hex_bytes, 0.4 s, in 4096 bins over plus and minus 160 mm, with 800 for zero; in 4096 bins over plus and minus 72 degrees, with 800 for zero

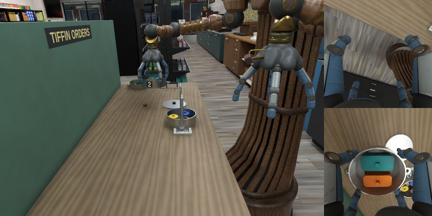R -68 344 1363, -1 100 0, 45 1 -89, 153, tips 0 -87 179, 85 0 179, 0 86 179, -88 0 179. L 344 260 666, 0 100 0, -91 0 41, 195, tips 0 110 179, 110 0 179, 0 -110 179, -110 0 179. Base. Camera 537, -2 38 93, 100 5 0

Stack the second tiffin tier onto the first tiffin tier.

805C3F5CA7F98034CF4AC8008008008008008008008008008008008008047FD802800800800000800800800800800800800800800800800800800800800
